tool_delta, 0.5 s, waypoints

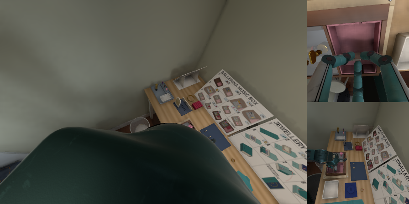R 276 772 59, -2 100 0, -17 -1 -99, 15, tips 0 -16 152, 13 8 152, -14 8 152. Base. Camera 1607, 0 88 48, 100 0 0

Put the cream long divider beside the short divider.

R577478471481534443501t500500500i500500500m500500500 B500500500
